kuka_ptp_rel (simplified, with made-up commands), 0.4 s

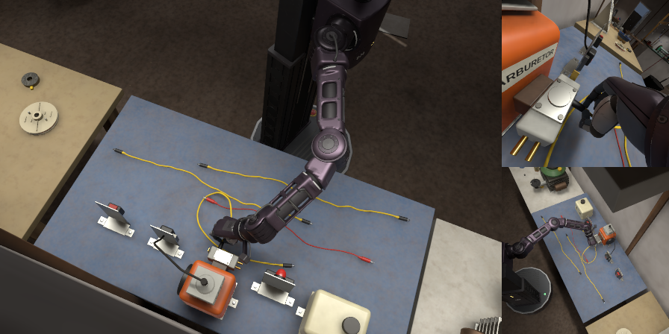R joints 85 44 112 53 -137 -55 88, 182 -718 52, 4 -16 -99, -96 -28 1, 0, tips 10 32 90, 15 47 93, 6 38 53, -8 36 47, -18 35 43. Torso joints 634. Base. Camera 418 -890 1197, -27 32 -91, 74 67 2

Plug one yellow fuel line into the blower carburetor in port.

PTP_REL {A1 0.56, A2 -0.77, A3 -0.22, A4 1.79, A5 0.22, A6 0.80, A7 -0.64}
SET_thumb({thumb_x -1.1, thumb_y -8.6, thumb_z 4.6})
SET_index({index_x -2.8, index_y 10.3, index_z 4.8})
SET_middle({middle_x 0.0, middle_y -1.5, middle_z 4.1})
SET_ring({ring_x 0.1, ring_y -1.6, ring_z 1.6})
SET_little({little_x 0.2, little_y -1.1, little_z 2.0})
SET_base({forward 0.1, left -0.3, turn_left 0.01})
